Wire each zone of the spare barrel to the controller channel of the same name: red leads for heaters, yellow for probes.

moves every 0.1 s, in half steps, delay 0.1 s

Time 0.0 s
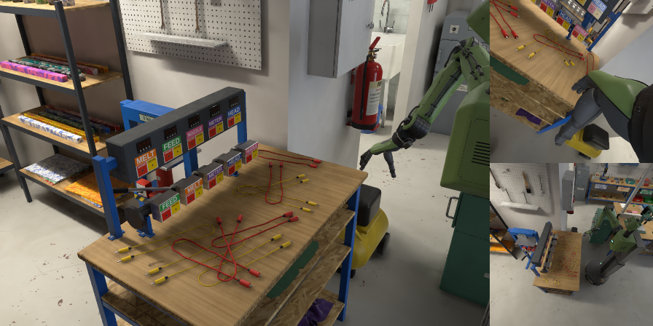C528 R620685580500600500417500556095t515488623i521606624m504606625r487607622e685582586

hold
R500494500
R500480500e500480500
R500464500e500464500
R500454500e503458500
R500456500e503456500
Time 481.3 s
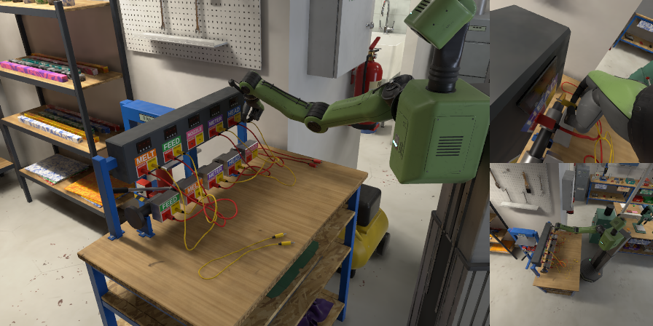C528 R499658640466594500555520581000t518535607i518556608m506546561r490544554e565635590

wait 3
R498500499
R493498502497500500500
R488496506494498501500
R488498506494498501500
R491500505
R493500505499500502500
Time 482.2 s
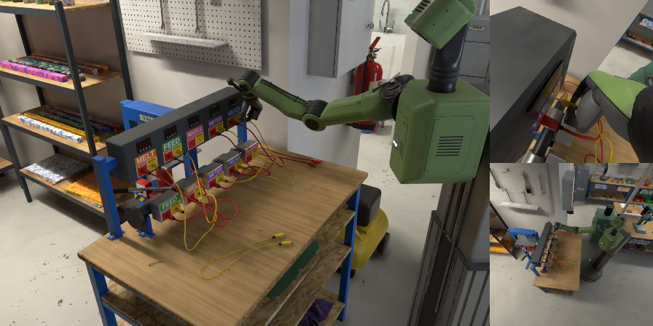C528 R497658641466594497554522581001t518535607i519556608m506546562r490544555e563632590

R493498505499500502500
hold
hold
Rt502513494i503486490m500499501
Rt502511494i503487491
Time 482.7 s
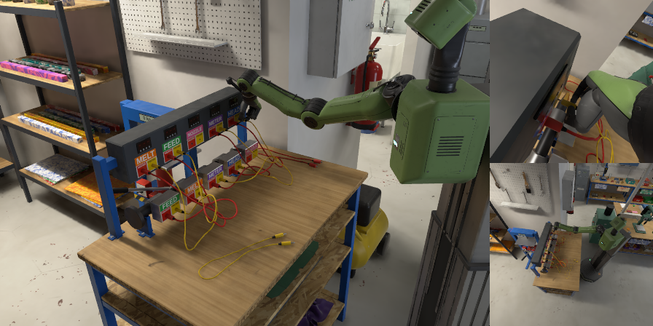C528 R496658642465593496554524581001t518535607i519556608m506546562r490544555e562631590

Rt502514493i504485489
Rt502516491i504483487
Rt502512495i503487491
R497500500499500502500t502510496i503488492
R493500502
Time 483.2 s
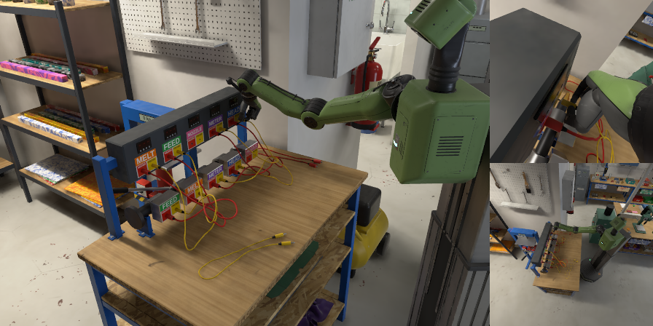C528 R496658642465593496554524581000t518536606i519556608m506545562r490544555e562631590

R489500504496500502500t502511495i503487491
R487502507496500502500t502514493i504485489
Rt502516491i504483487
Rt503518490i505481486
Rt504520488i505480483
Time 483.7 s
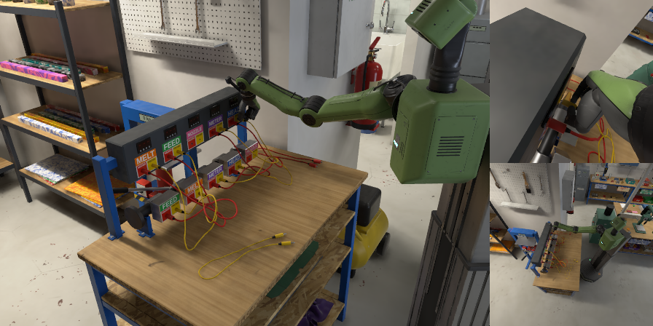C528 R495658642464593494554527580000t517536606i519556608m506545562r490544555e560628589

Rt504522486i506478481
hold
R492500504499500502500
R488498506
R487498507498500503500
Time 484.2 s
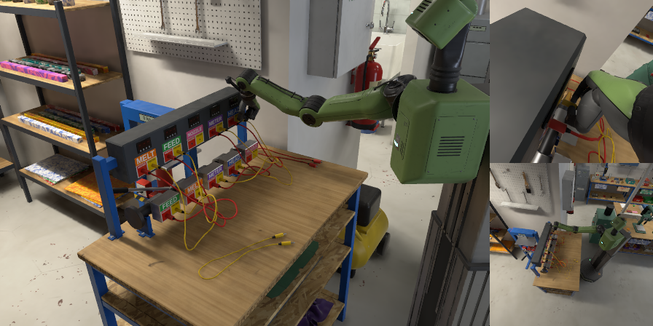C528 R495658642463593493554527580000t517536606i519556608m506545562r490544555e560628589

R485500509
R487500507498498503500
R488498506
R487498507
Rt504522485i505478484
